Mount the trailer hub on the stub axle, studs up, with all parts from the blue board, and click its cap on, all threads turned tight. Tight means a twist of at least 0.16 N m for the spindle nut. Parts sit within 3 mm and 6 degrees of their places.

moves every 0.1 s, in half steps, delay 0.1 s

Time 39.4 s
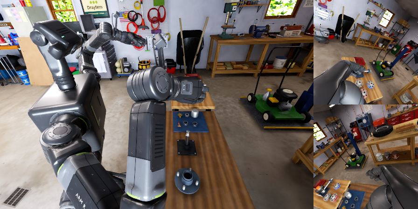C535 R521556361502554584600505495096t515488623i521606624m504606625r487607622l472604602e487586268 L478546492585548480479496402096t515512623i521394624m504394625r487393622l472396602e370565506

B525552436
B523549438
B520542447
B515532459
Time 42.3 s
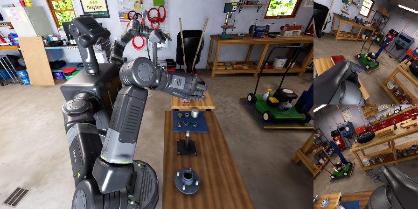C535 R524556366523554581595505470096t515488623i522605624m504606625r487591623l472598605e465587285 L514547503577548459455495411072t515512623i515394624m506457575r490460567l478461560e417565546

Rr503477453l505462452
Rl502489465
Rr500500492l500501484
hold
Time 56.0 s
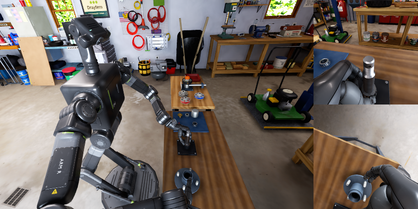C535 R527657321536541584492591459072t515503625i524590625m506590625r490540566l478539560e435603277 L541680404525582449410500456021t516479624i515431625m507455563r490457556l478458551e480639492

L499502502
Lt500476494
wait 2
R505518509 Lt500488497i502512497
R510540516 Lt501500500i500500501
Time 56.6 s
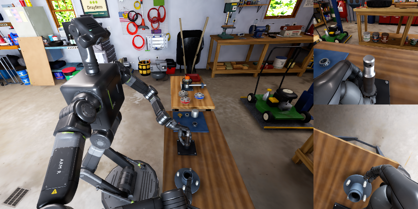C535 R527657321536541584492591459072t515503625i524590625m506590625r490540566l478539560e435603277 L541680404525582449410500455021t516479624i515431625m507455563r490457556l478458551e480639492

R511552521 Lt500501500i500499500
R511548519 Lt500501500i500499500
R507530513 L499496504t500501500i500498499
R502512507 L497490508t500502500i500498500e504492508
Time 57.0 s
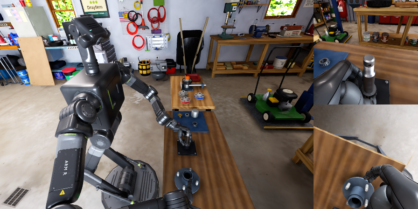C535 R529666324536541584493591459072t515503625i524590625m506590625r490540566l478539560e437609280 L541681404525582449410500455024t517481625i515429626m507455563r490457556l478458551e480639492

L493478515t499507500i500491500m500501504r500502504l500500502e506488515
L491468518t499512500i500487500m500501506l500501503
L489448517498498503500t499514500i500485500m500500507r500502507l501502506
L489426514494496508500t499509500m500500506
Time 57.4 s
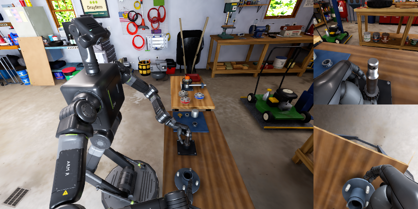C535 R530668325536541584492591459072t515503625i524590625m506590625r490540566l478539560e438610280 L540677406525582449410500455035t516488625i515420626m507456566r490459559l478459553e481637495

L490402503489492514500m500500505r500500504l500500503e526474503
L492390488483486525500r500500502l500500502e539472480
L493388464477478535500m500500502r500500502e547478448
L491398444470472545500e545488418
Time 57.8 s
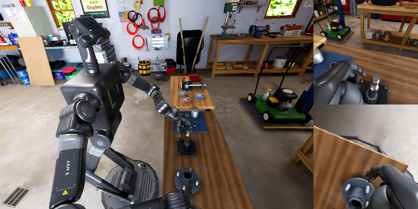C535 R530668325536541584492591459072t515503625i524590625m506590625r490540566l478539560e438610280 L538660407521581445414488451049t515497625i515410626m507456573r490459564l478460558e485633496

L490424426465468554500l500500501e534498399
L489454417461464559500e529496403
L488488412460464560500e525486423
L488518412460462560500e511496437
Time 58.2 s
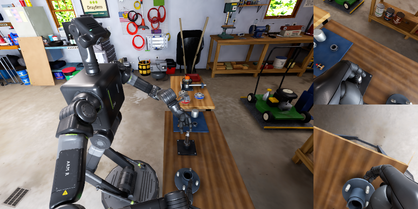C535 R530668325536541584492591459072t515503625i524590625m506590625r490540566l478539560e438610280 L535644392507571430437449442049t515497625i515410626m507456574r490459566l478460559e492631478

L490552419461464556500
L490580426465468551500
L492594443471474543500
L494592459478480531500
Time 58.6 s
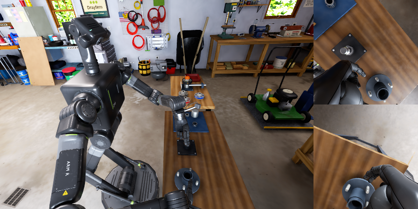C535 R530668325536541584492591459072t515503625i524590625m506590625r490540566l478539560e438610280 L533652374502552414478417449049t515497625i515410626m507456574r490459566l478460559e490635466

L496574479485486519500
L496550492493492509500
L497522500
hold
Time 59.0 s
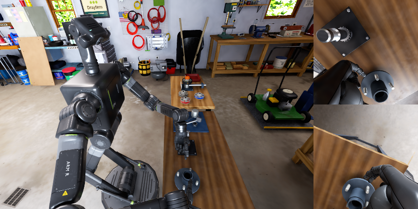C535 R530668325536541584492591459072t515503625i524590625m506590625r490540566l478539560e438610280 L533667368504542409497409458049t515497625i515410626m507456574r490459566l478460559e484641461

hold
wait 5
L497496500
hold
hold
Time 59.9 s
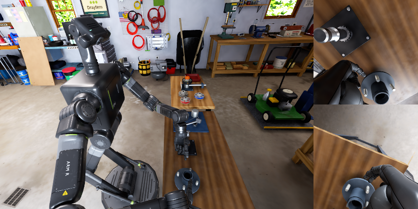C535 R530668325536541584492591459072t515503625i524590625m506590625r490540566l478539560e438610280 L533668368504542409497409458049t515497625i515410626m507456574r490459566l478460559e483642461

hold
R499506504 L500506500
R499516507 L500516497e500500500
R497532513499502502500 L498532493497500500500
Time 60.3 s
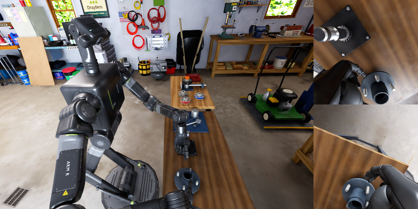C535 R530669325536541584492591459072t515503625i524590625m506590625r490540566l478539560e438610280 L533669368504542409497409458049t515497625i515410626m507456574r490459566l478460559e483642461

R498542516 L497544490
R499544517 L497546488
R499538517498500499500 L497538488
R501526521 L498524483e502496484
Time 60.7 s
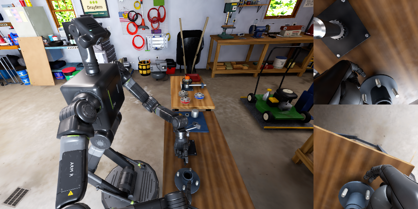C535 R530677328537542583492591459072t515503625i524590625m506590625r490540566l478539560e439614282 L533677365504541409497409459049t515497625i515410626m507456574r490459566l478460559e481643460

R499514527 L496514476e511490483
R501504531 L498504470e519482482
R500500536 L496502469e522478482
R500498528 L497498478e518480486
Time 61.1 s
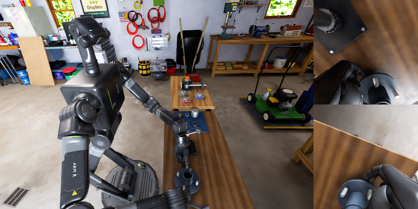C535 R530681333537542583492590458072t515503625i524590625m506590625r490540566l478539560e440617284 L532680360504541409497409459049t515497625i515410626m507456574r490459566l478460559e483642457

R501498521 L497496485e515486491
Rm500501500
hold
R498498503m500502500
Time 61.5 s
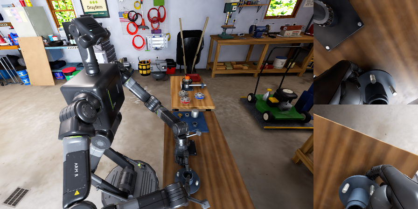C535 R530681336537542583492590458072t515503625i524591625m506589625r490540566l478539560e441618285 L532680357504541409497409459050t515497625i515409625m507456574r490459566l478460559e486639455

L499498502
hold
Rt500504500i500495500m500495500 Lt500496500i501500500
hold
Ri500501500m500495500
Rt500504500i500502500m500495500 Lt500497500i499500500
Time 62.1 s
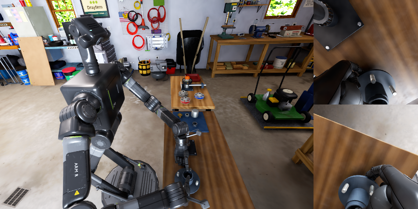C535 R530681336537542583492590458065t515506625i524588625m506586625r490540566l478539560e441618285 L532680357504541409497409459047t515494625i516408625m507456574r490459566l478460559e486639455

Rm500499500 Lt500497500i499500500
Rt500504500m500501500 Lt500497500
Rt500504500 Lt500497500
Lt500497500
Rt500501500i500498500m500498500 Lt500497500
Rt500505499i500496500m500495499r500500498l500500498 Lt500497500
Rt500509499i499494500m500493499r500500497l501500497
Rt500510499 Lt500500499i500503501
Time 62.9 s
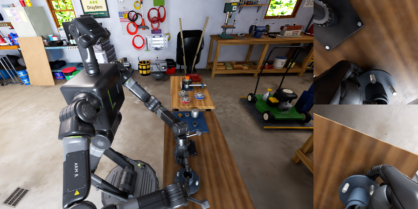C535 R530681336537542583492590458061t515511624i524589625m506585625r490540565l478539559e441618285 L532680357504541409497409459041t515488625i515408625m507456574r490459566l478460559e486639455

Rt501512499i500493500m500492499r500500497l501501497 Lt501495500i501508501m500500498r500500499l501500499
Rr500500497 Lt501491499i501512500m500500497r500500497l501500497
R499494502r500500497l500500498 L499494502t501490499m500500497
R499488502r500500497l500500498 L499488502t500489499i500510500m500500497r500500497l500500497e510490500
R499470504 L500470503m500500497r500500497e516484505
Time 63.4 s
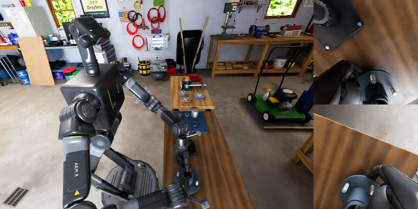C535 R530681336537542583492590458059t515512624i524587625m506585625r490540561l479540555e441618285 L532680357504541409497409459038t515487624i515412625m507456571r490459563l479460557e486639455

R499446507r500501497l500501498 L499446507m500500497l500499498e521482509
R502416514t500509500m500490499l500501498 L499418517t501493500i501513501m500500497r500500497l501499498e523480516
R500392526 L499394530t500494500m500500497l500499498e527474521
R505380542t500508499r499501499l500501499 L504384547m500500497r500499497l500499498e529470531
